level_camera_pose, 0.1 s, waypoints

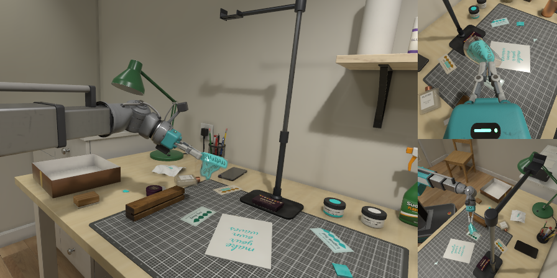R -20 179 655, 88 47 -4, -5 0 -100, 2. Camera 358, 1 20 98, 100 -6 0
R495545414588547496495500400002

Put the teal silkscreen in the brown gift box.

R478546421586549510511500401001
